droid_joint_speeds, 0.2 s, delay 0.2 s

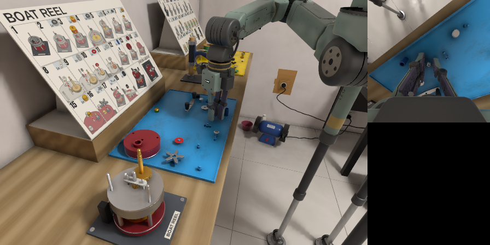R joints 88 103 -86 140 -79 82 100, 522 -88 32, 0 0 -100, 74 67 0, 18. Torso joints 618. Camera 586 512 387, 5 -84 -55, -100 -6 1

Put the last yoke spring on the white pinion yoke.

[0.00, 0.00, 0.00, 0.00, 0.00, 0.00, 0.00, 1.00, 0.000]
